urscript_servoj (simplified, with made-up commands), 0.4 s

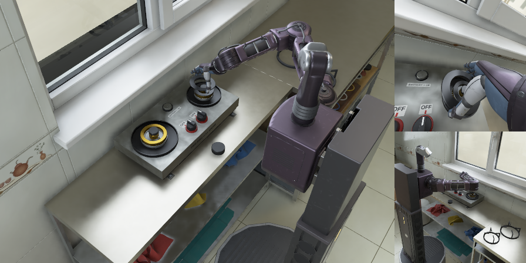R joints 99 54 -101 120 53 -73 108, 522 -159 171, 14 29 -95, 88 -47 -1, 81, tips 4 -7 101, 20 108 94, 2 98 103, -12 98 100, -27 94 82. Torso joints 617. Base. Camera -209 808 1232, 41 -53 -74, -79 -61 0
servoj([1.7224, 0.9457, -1.7703, 2.0994, 0.9192, -1.2694, 1.8925])
rq_move(0)
set_thumb([0.004, -0.007, 0.101])
set_index([0.020, 0.108, 0.094])
set_middle([0.002, 0.098, 0.103])
set_ring([-0.012, 0.098, 0.100])
set_little([-0.027, 0.094, 0.082])
set_torso([0.617])
set_base([0.000, 0.000, 0.0000])

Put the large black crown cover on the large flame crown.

servoj([1.8721, 0.6643, -1.8962, 2.0523, 1.0031, -1.2236, 2.0329])
set_thumb([0.004, 0.012, 0.104])
set_middle([0.003, 0.089, 0.105])
set_ring([-0.011, 0.089, 0.103])
set_torso([0.620])
